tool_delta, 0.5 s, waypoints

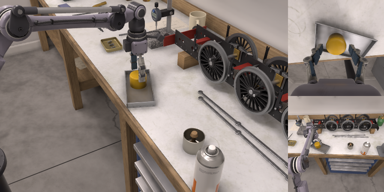R -32 597 918, -1 100 1, 33 1 -94, 79. Camera 654, -1 61 79, 100 2 0

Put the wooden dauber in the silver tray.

R500501471500501498500
